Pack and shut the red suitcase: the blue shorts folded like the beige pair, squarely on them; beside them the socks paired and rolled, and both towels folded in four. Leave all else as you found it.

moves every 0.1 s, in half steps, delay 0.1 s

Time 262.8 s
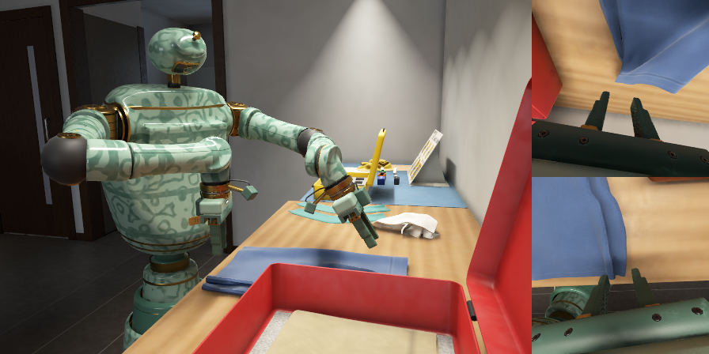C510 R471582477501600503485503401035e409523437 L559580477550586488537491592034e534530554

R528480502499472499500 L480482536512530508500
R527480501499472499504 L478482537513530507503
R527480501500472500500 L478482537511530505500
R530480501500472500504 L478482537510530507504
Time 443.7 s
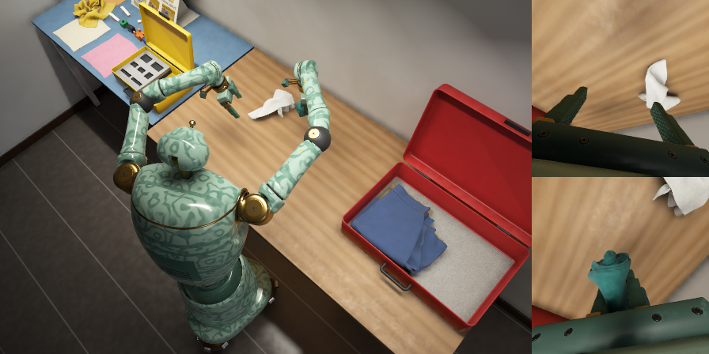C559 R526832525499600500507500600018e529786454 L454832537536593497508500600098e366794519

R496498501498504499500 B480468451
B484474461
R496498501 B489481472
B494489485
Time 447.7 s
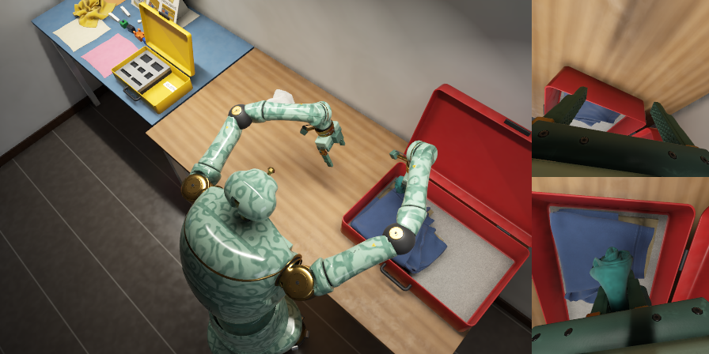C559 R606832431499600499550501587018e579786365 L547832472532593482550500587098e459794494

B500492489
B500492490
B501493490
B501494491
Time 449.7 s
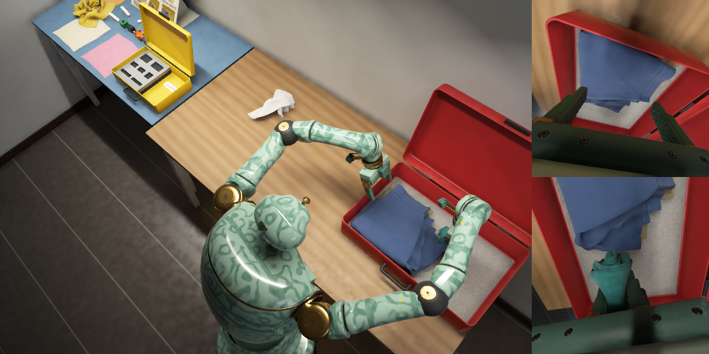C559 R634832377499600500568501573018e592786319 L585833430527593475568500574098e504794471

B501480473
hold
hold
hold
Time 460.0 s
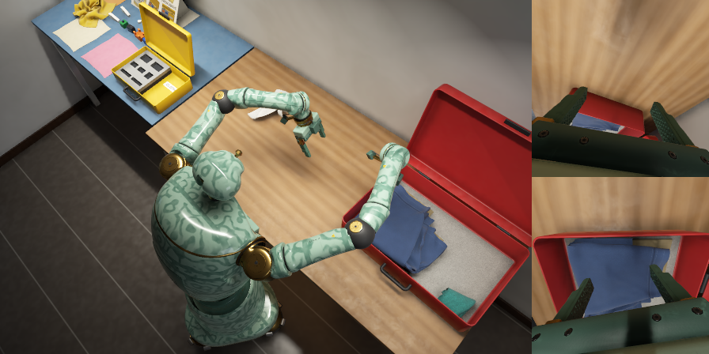C559 R583838439500600500556500583088e551789373 L523832488530593479556500583098e442794514

B486554526
B487549524
B489543521
B491537518
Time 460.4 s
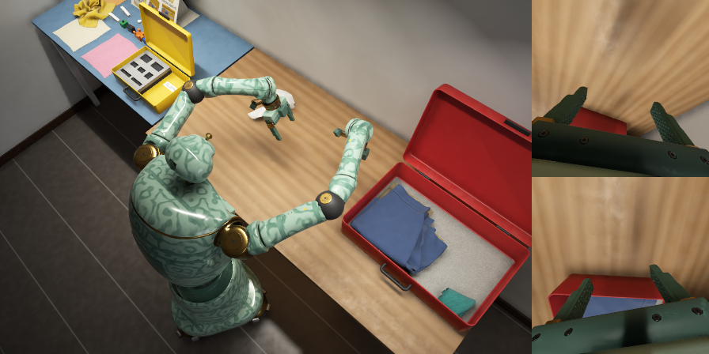C559 R559837465500600500550500587088e531789397 L495832509532593482550500587098e411794529

B492531515
B494524511
B496515507
B498507504
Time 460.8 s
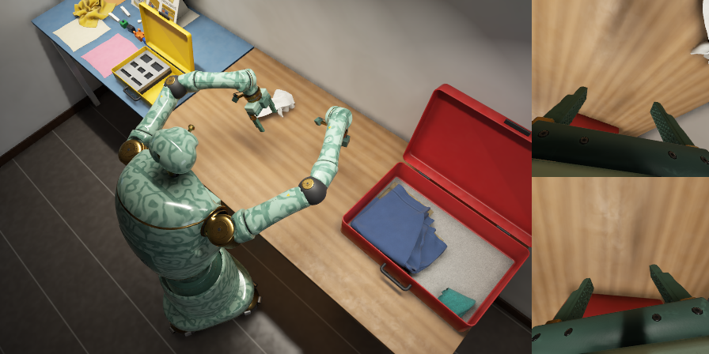C559 R545837478500600500546500589088e519789410 L480832519533593483546500589098e393794537

hold
hold
hold
hold
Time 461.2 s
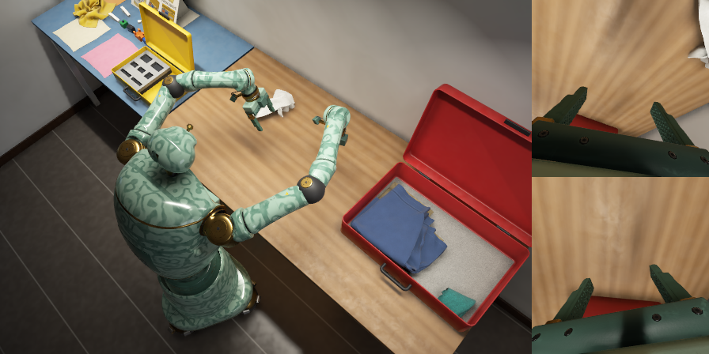C559 R544837479500600500546500589088e517789412 L479832520533593483546500589098e390794538

R498496499 L498496499
R499484497e494484498 L499484497e501498496
R497464497e487464500 L497466497e501490490
R497448497501500498500e480450502 L495450494501500498500e500476485
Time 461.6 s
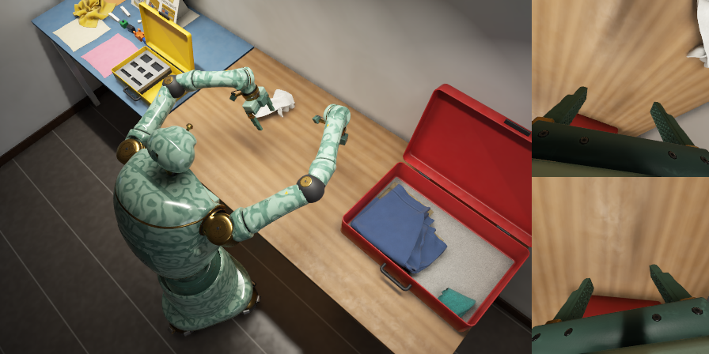C559 R544835479500600500546500589088e517788412 L479830520532593483546500589098e390794537

R497444497e479448506 L497442497e501468484
R498456499e483458507 L500456500e503472484
R502462501e483462507 L502464501e503474484
R500464500e482464509 L500464500e501472484
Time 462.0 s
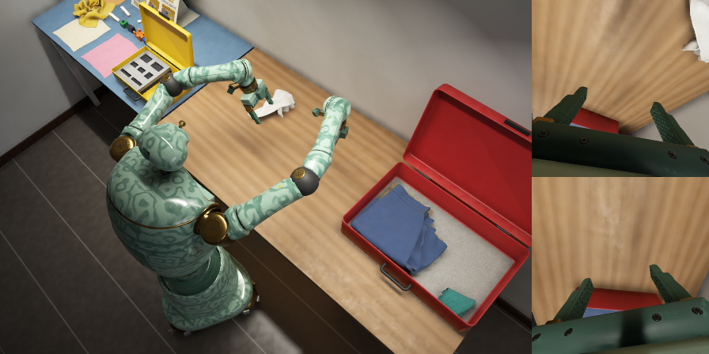C559 R544825479500600500546500589088e513777413 L479820519533593483546500589098e391788534

R499460497e482460511 L498460499e502470482
R500466500e481462513 L500466500e503474482
R502482501500500500500e486476512 L502482501e504486487
R501498503 L501496503e504500495
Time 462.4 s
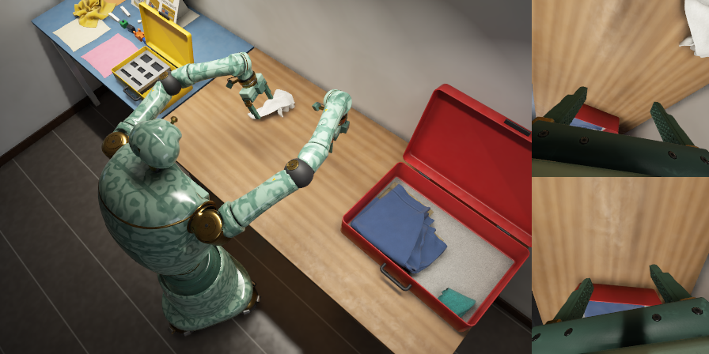C559 R544817479500600500546500589088e509769415 L479812519533593483546500589098e391782530

L499502502
R500498500500500500500
L499496497500500500500
L499496497
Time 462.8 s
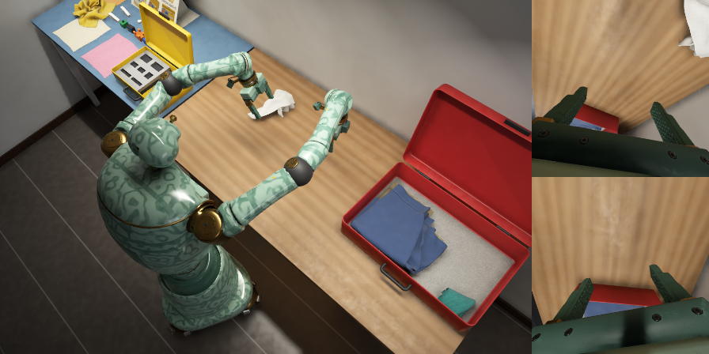C559 R544818479500600500546500589088e508768416 L479813520533593483546500589098e392782530

R492502500501500498496 L495510511501502503493
R475510499503498499500 L484538533507506504500
R459516498504496499496 L474560549511510505488
R453516496507496498500 L473564554513512506500
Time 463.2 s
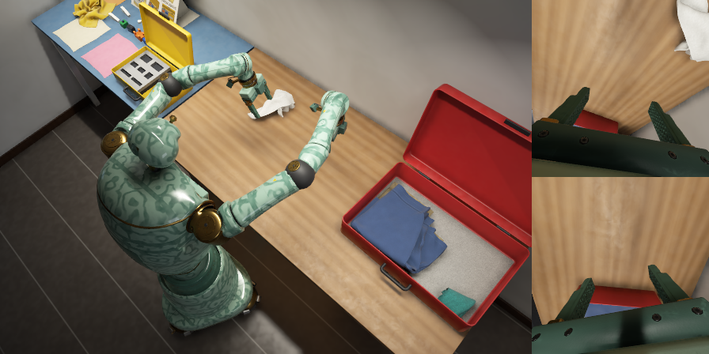C559 R541819479501600501545499589079e509768414 L477818524530594485549498587085e391784530

R453516496507498498496 L474564555513512506493
R453518496507498498500 L474566555513512506500
R455518496506496500496 L472568556512512508492
R455518496504496499500 L472566556512512508500
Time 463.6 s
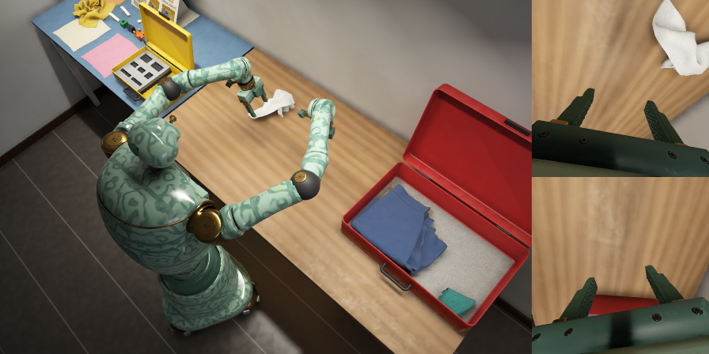C559 R531823478503600506543493590071e513769405 L471833536524597491557494582070e387792533

R455518496504496499496 L474564555513512506493
R455518496506498500500 L474566555513512506500
R455518496507498498496 L473566554513512506493
R455518496505496497500 L472566556513510506500
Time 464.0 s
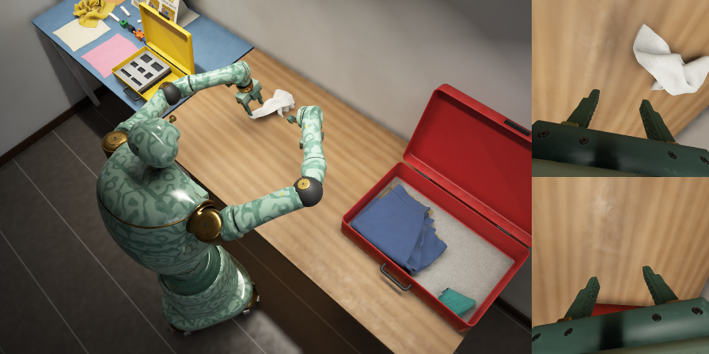C559 R522828477504599510541489590063e515771400 L465847548518598497565491576056e385799533

R453518496504496499496 L474566557513510506493
R456518495504496499500 L474564557513512506500
R458518495505496497496 L474564555513512506493
R455518496507498498500 L474564557515512507500
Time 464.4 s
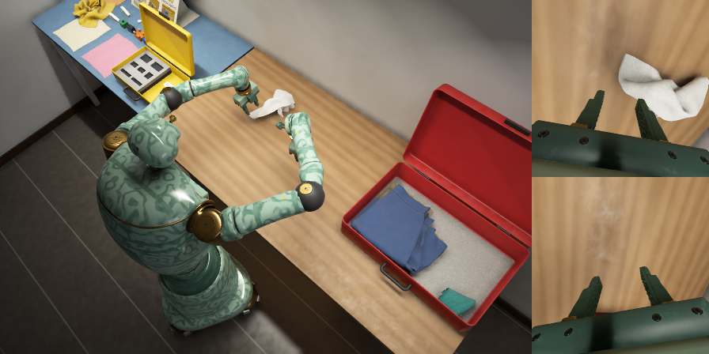C559 R513832477506599513538485591055e516773397 L459862560513599504572488569042e384805532

R461514496504498499500 L479552546513510506500
R480506498502498501500 L491526522
hold
hold
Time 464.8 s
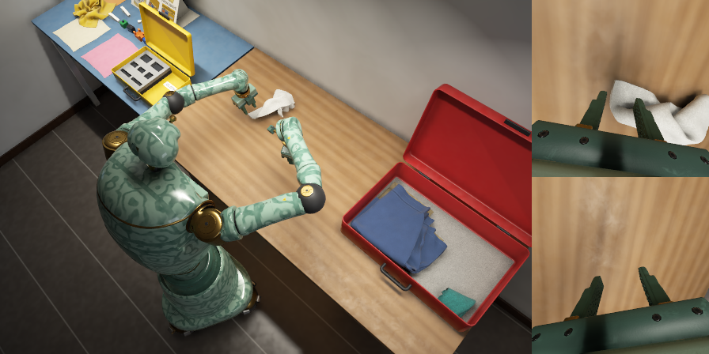C559 R507834476507598516537482591056e516774396 L456871568510599509576487564042e386810531

hold
hold
L500508500
L502518501
L504524499
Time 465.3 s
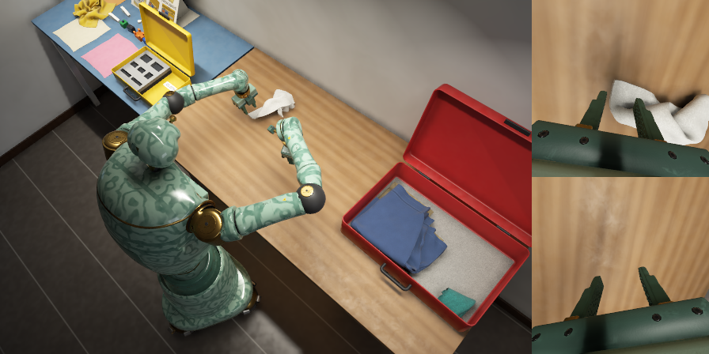C559 R507834476507598516537482591056e516774396 L456871568510599509576487564042e386810530

L504524499
L503522499
L502522501
L504522499
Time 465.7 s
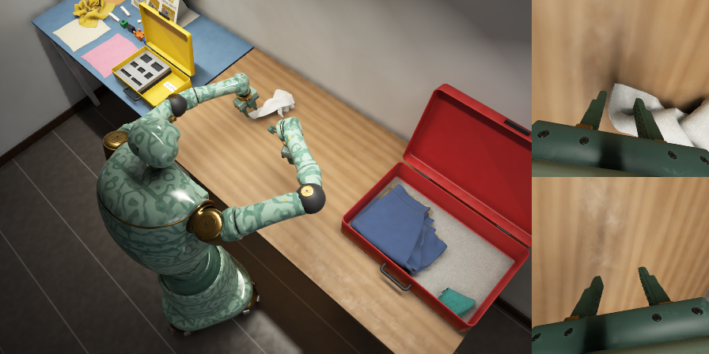C559 R507834476507598516537482591056e516774396 L456877568510599509576487564042e388812528

L503520499
L500512500
L500504500
hold
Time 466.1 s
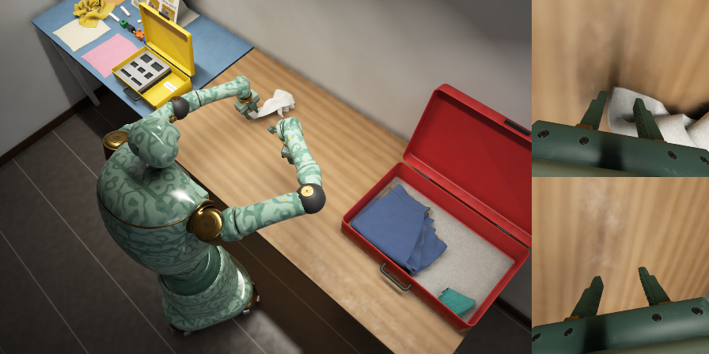C559 R507834476507598516537482591056e516774396 L457881568510599509576487564042e390814527

hold
L500500500500500500495
L502500501500500500491
L504498501
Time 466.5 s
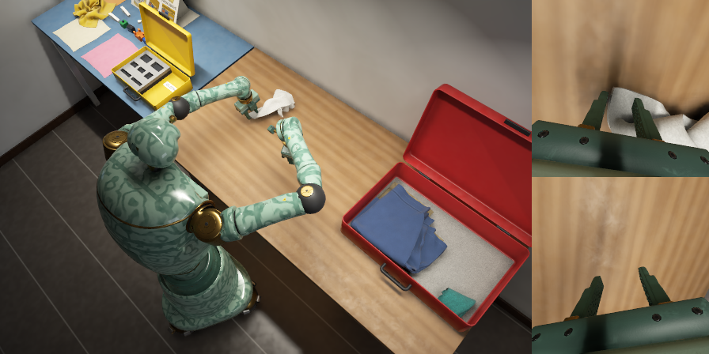C559 R507834476507598516537482591056e516774396 L457881568510599509576487564033e391814526

L503498503500500500495
L501498503
L501498503500500500495
L504498501
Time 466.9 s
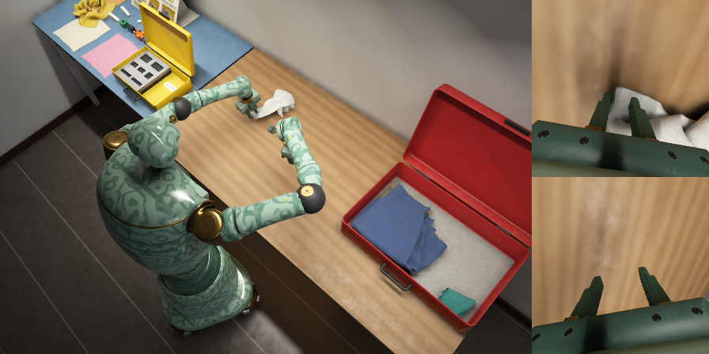C559 R507834476507598516537482591056e516774396 L458881569510599509576487564023e393813525

L504500501501500498496
L501500503
L501500503500500500495
L503498503
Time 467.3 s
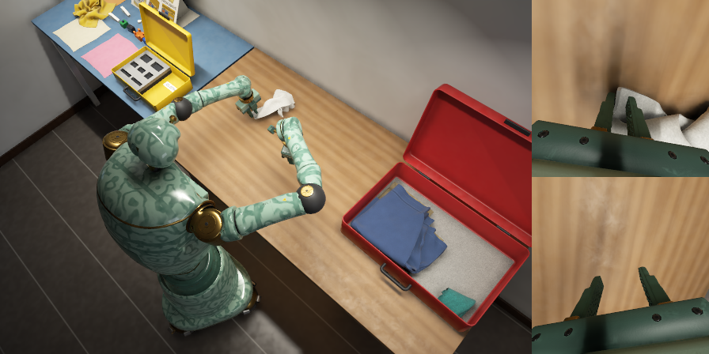C559 R507834476507598516537482591056e516774396 L459881570511599509576486564014e394813525

L504498501500500500496
L501498503
L501500503502500501497
L503500503
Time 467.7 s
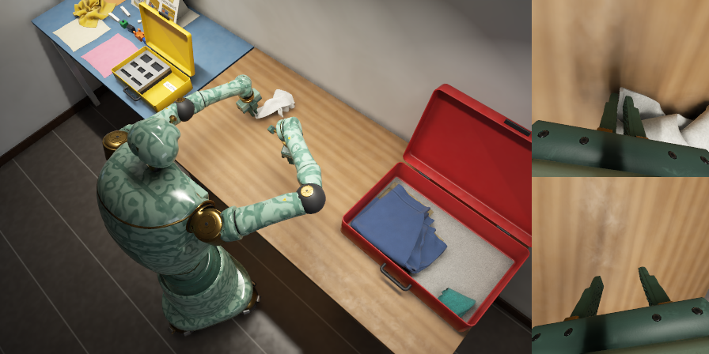C559 R507834476507598516537482591056e516774396 L459881570510599509576486564006e396812523

hold
L502500501
R498500499 L502500501
L502500501
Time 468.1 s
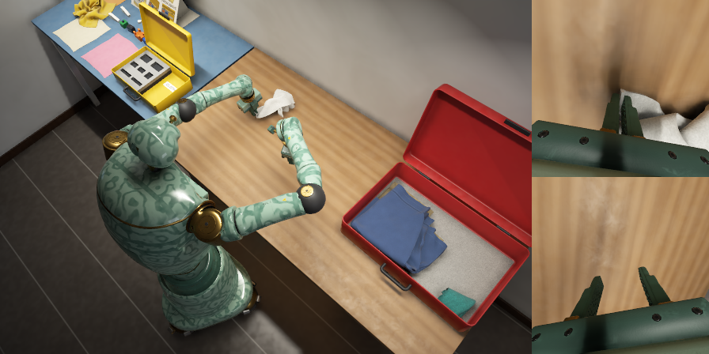C559 R507834476507598516537482591056e516774396 L460881571510599509576486564006e399812521

hold
hold
hold
hold
L499480497501500498500
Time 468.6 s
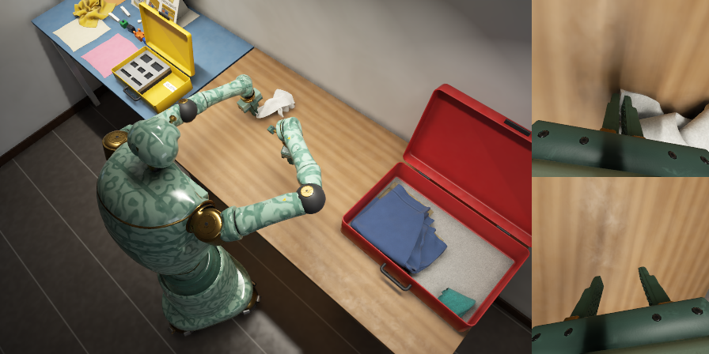C559 R507834476507598516537482591056e516775396 L460881571510599509576486564006e400811520

L500462494501500496500
L496452492501500496495
L497452491503500497500e458484533
L497452491503500497500e466482527
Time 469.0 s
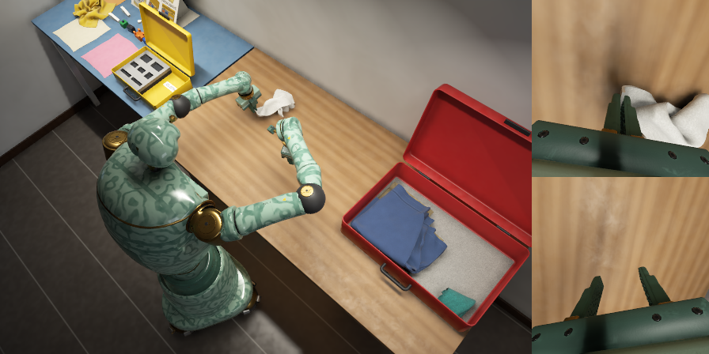C559 R507834476507598516537482591056e516775396 L460874570512599511576484563003e392811526

L497454491501500496500e473484521
L499452491501500496500
R498498499501502503500 L499452491503500497500
R493492502505506510500 L497446489504498495500
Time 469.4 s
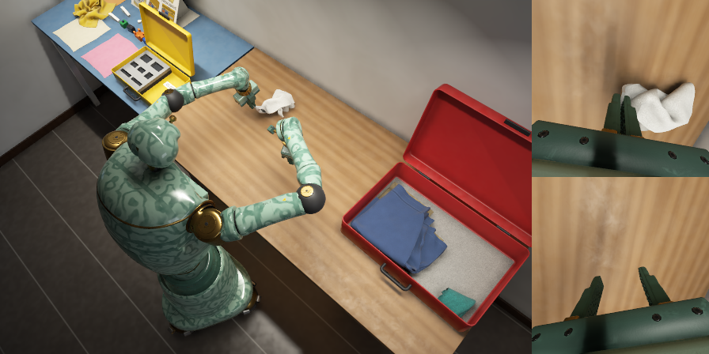C559 R507834476506598516537482591056e516775396 L460864568515598513575480563003e386807531

R486488504509510519500 L497440484504498495500
R482486505511514526500 L495436484504498495500
R482486505510514528500 L495436484504498495500
R484484505511514526500 L495436482504498495500
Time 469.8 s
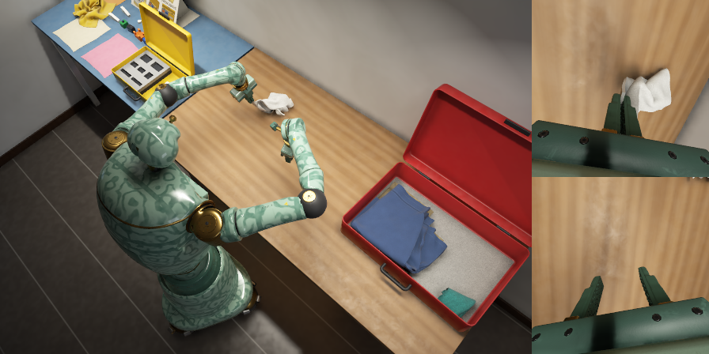C559 R504832477493597522547483587056e517777394 L459851565518597517573475563003e380803535

R484484505511514526500 L495434482504498495500
R482482505513514527500 L495436482503498497500
R481482507513512527500 L495436482503498497500
R483484507511512526500 L497436482504498495500
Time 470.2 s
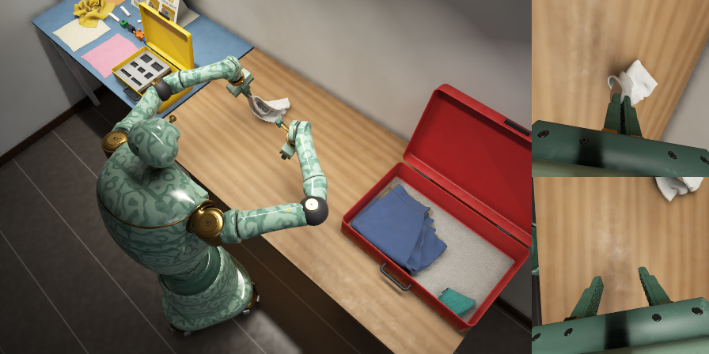C559 R500829478477592532558487580056e518781389 L458838561521596520571471564003e376797537

R483482507511514526500 L495438484504498495500e486462506
R484482505511514526500 L495438484504500495500
R484482505513514527500 L495436482504500495500
R484482505513514527500 L495436484504498495500
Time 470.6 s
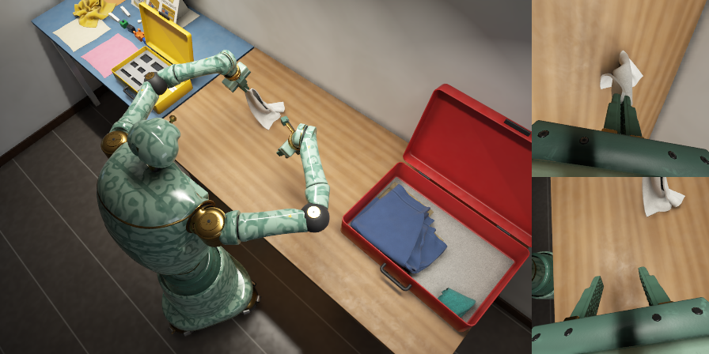C559 R497825480463583541568494573056e519786386 L457824558525594523570466563003e374789538

R483482507513512527500 L495436482504498495500
R484484510516510524500 L493440477503498497500
R484486510519508519500 L491444474503500497500
R482486509522508517500e498518472 L490444472503500497500
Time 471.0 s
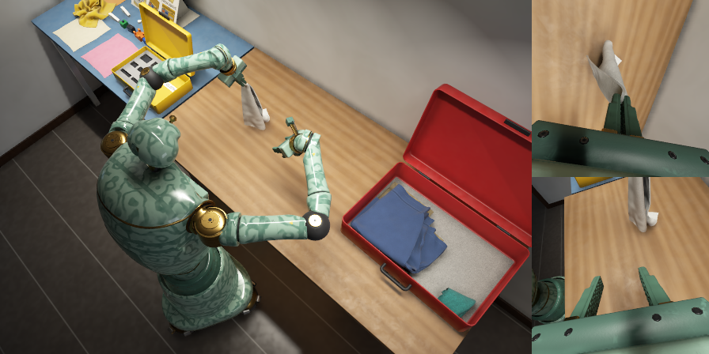C559 R494822482453570553574500567056e519790381 L456811553527593526568462563003e372782538

R482484511524508518500 L488444471503500497500
R484484512524508518500 L488444471503500497500
R484486512522508517500 L490446472503500497500
R484486510522508517500 L490446472503500497500
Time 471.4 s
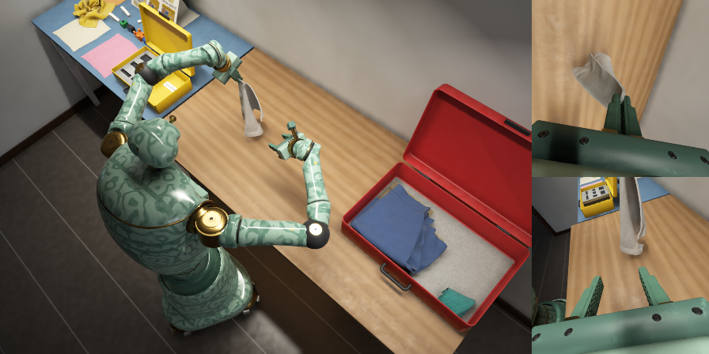C559 R490819484448554566578499562056e519795376 L454799547530591529566459562003e370775538

R484484510524508516500 L490446472503500497500
R484484510524508516500 L490446472503500497500
R484484510522506517500 L490446472503500497500
R484484510522506517500 L487446473503500497500
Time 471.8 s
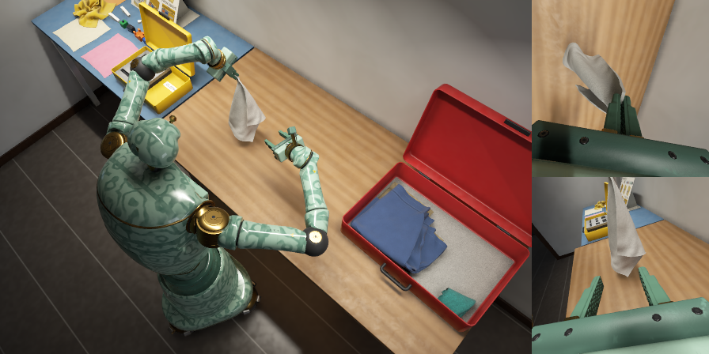C559 R487816487447536577582499557056e518801373 L452788541532589531565455561003e369767536

R487486508522508517500 L489448474
R491492503513506511500 L493468483501500498500
R497496501505502504500 L498488493
hold
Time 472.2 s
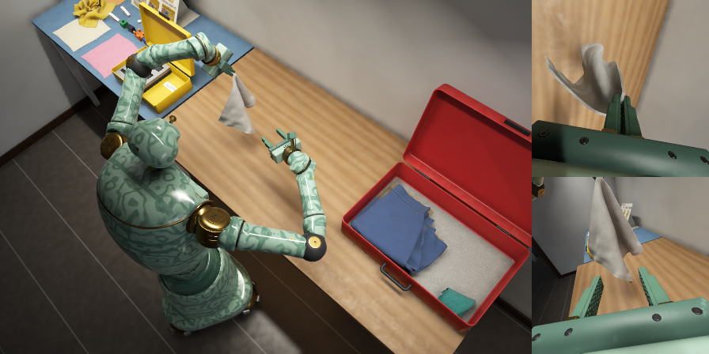C559 R485814488447521582584500554056e516807371 L451779537534589532565454560003e368761534

hold
hold
hold
hold
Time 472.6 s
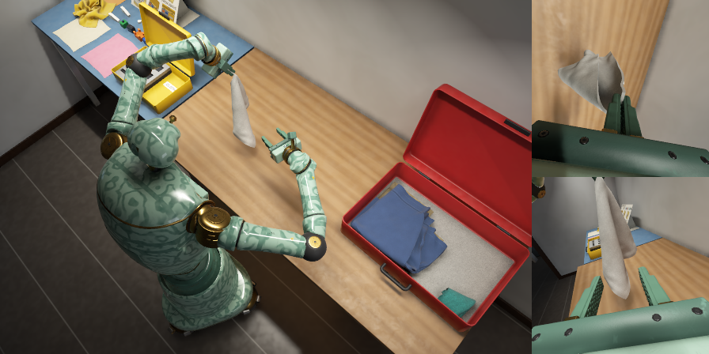C559 R485813488447521582584500554056e516807371 L451779537534589532565454560003e368761534

hold
hold
hold
hold
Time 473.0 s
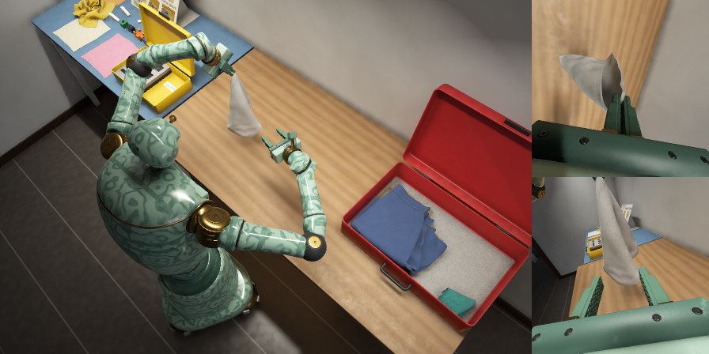C559 R485813488447521582584500554056e516807371 L451779537534589532565454560003e368761534

hold
hold
hold
hold
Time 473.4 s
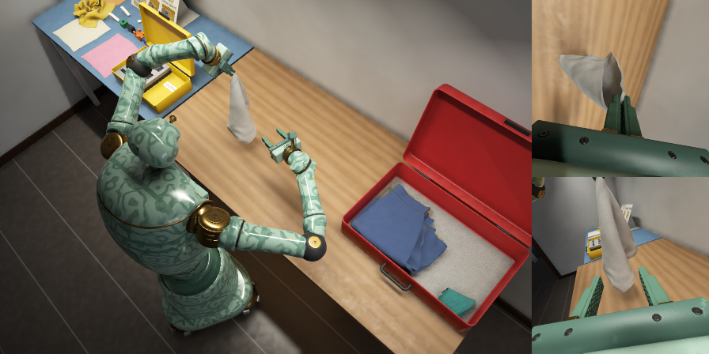C559 R485813488447521582584500554056e516807371 L451779537534589532565454560003e368761534

hold
hold
hold
hold
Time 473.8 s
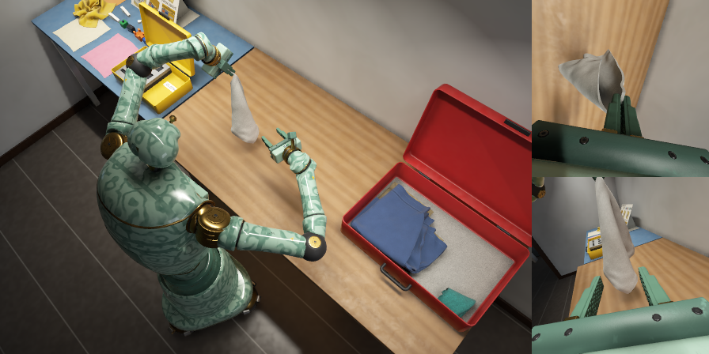C559 R485813488447521582584500554056e516807371 L451779537534589532565454560003e368761534

hold
hold
hold
hold
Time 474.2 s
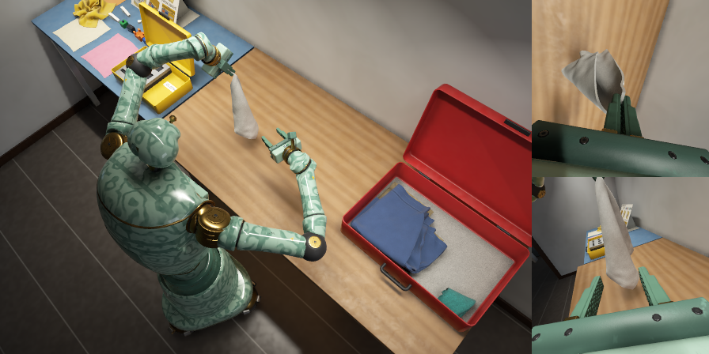C559 R485813488447521582584500554056e516807371 L451779537534589532565454560003e368761534

hold
hold
hold
hold
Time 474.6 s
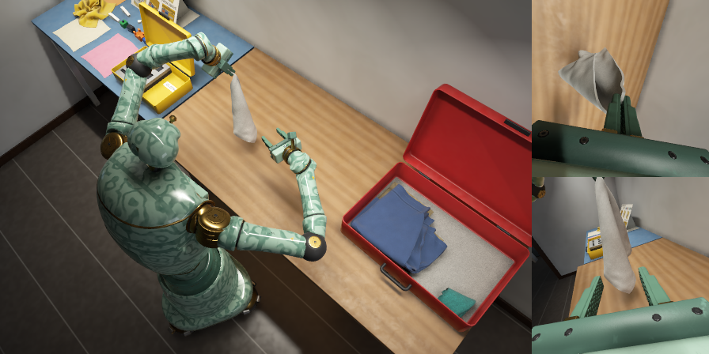C559 R485813488447521582584500554056e516807371 L451779537534589532565454560003e368761534

hold
hold
hold
hold
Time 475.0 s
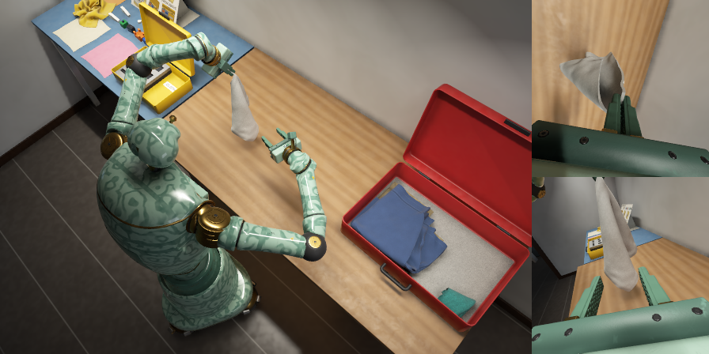C559 R485813488447521582584500554056e516807371 L451779537534589532565454560003e368761534

hold
hold
hold
hold
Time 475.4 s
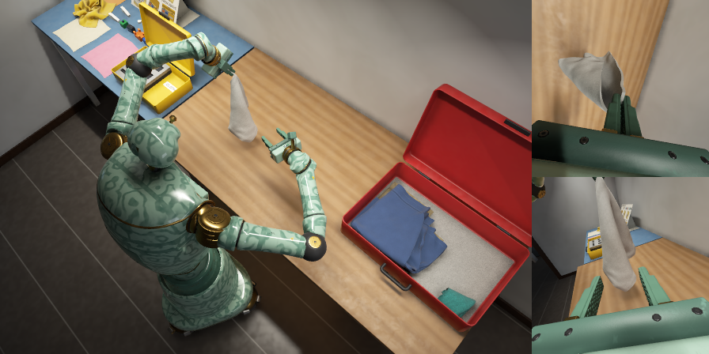C559 R485813488447521582584500554056e516807371 L451779537534589532565454560003e368761534

hold
hold
hold
hold
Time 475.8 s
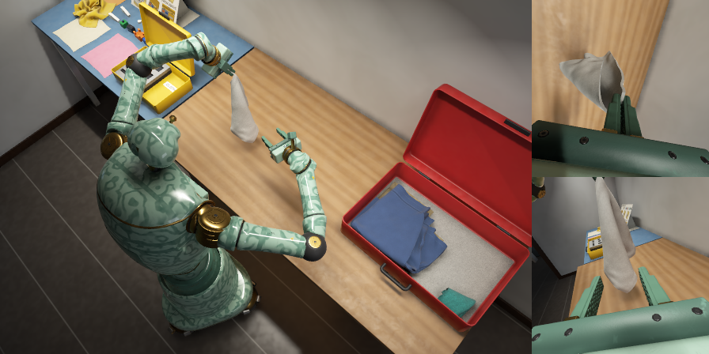C559 R485813488447521582584500554056e516807371 L451779537534589532565454560003e368761534

hold
hold
hold
hold
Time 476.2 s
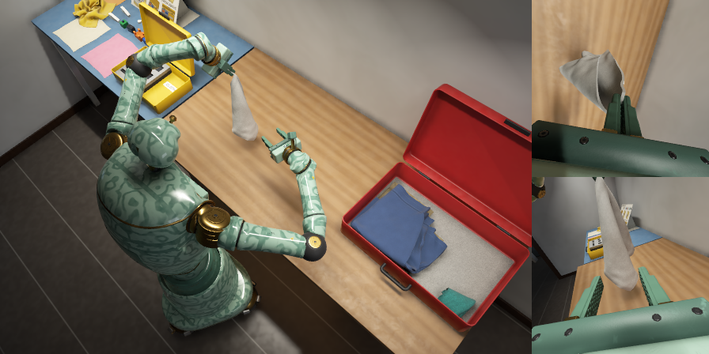C559 R485813488447521582584500554056e516807371 L451779537534589532565454560003e368761534

hold
hold
hold
hold
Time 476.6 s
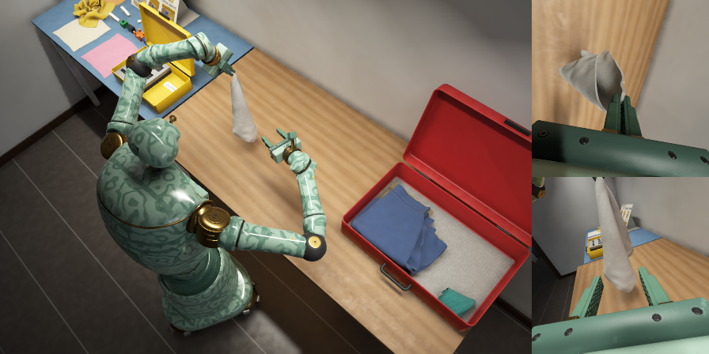C559 R485813488447521582584500554056e516807371 L451779537534589532565454560003e368761534

hold
hold
hold
hold
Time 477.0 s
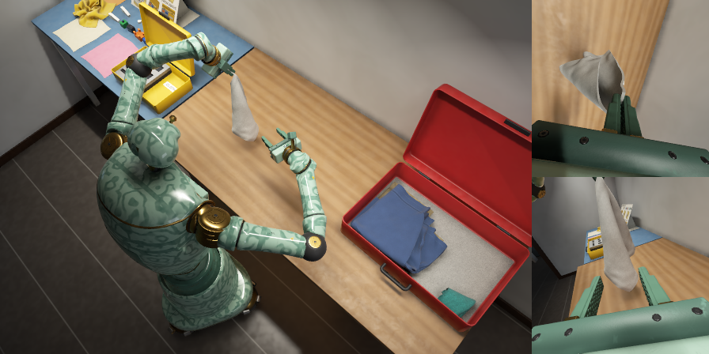C559 R485813488447521582584500554056e516807371 L451779537534589532565454560003e368761534

hold
hold
hold
hold
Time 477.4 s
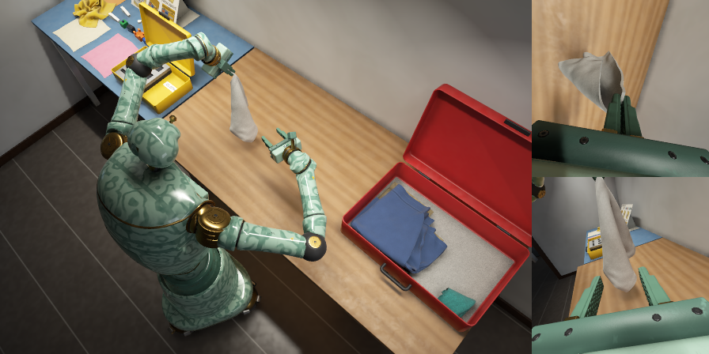C559 R485813488447521582584500554056e516807371 L451779537534589532565454560003e368761534

hold
hold
hold
hold
